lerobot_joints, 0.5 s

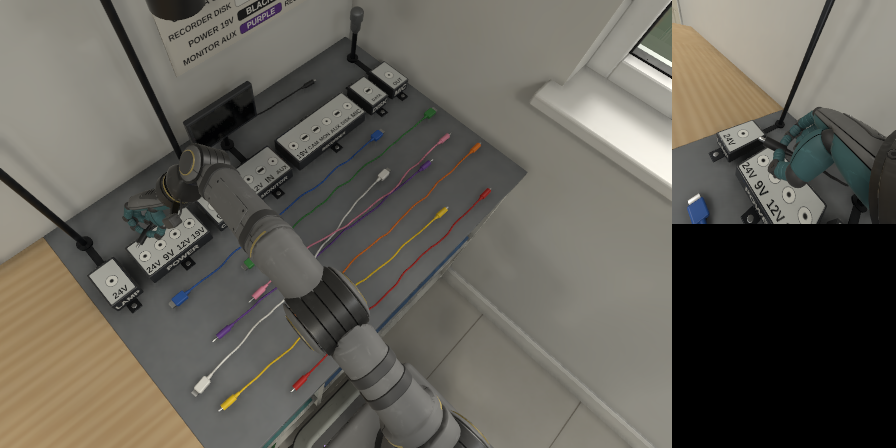R joints -1 56 -9 49 55 59 -43, 665 103 923, -16 42 -90, 91 42 4, 1, tips 16 28 90, 15 47 92, 6 37 55. Torso joints 492. Base. Camera 205 105 1655, 29 -34 -90, -70 -72 5
{"j1.pos": -1.0, "j2.pos": 56.4, "j3.pos": -9.3, "j4.pos": 49.1, "j5.pos": 55.4, "j6.pos": 58.6, "j7.pos": -42.6, "grip.pos": 2, "thumb_x.pos": 15.5, "thumb_y.pos": 28.4, "thumb_z.pos": 90.2, "index_x.pos": 15.4, "index_y.pos": 47.1, "index_z.pos": 91.6, "middle_x.pos": 5.6, "middle_y.pos": 37.3, "middle_z.pos": 54.9, "t1.pos": 491.9, "forward.pos": 0.0, "left.pos": 0.0, "turn_left.pos": 0.0}

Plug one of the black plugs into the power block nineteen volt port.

{"j1.pos": -7.4, "j2.pos": 40.6, "j3.pos": -11.6, "j4.pos": 73.3, "j5.pos": 52.2, "j6.pos": 36.0, "j7.pos": -61.1, "grip.pos": 0, "thumb_x.pos": 16.1, "thumb_y.pos": 40.7, "thumb_z.pos": 83.8, "index_x.pos": 17.9, "index_y.pos": 35.1, "index_z.pos": 84.3, "middle_x.pos": 5.6, "middle_y.pos": 37.8, "middle_z.pos": 52.9, "t1.pos": 491.9, "forward.pos": -0.1, "left.pos": 0.0, "turn_left.pos": 0.0}
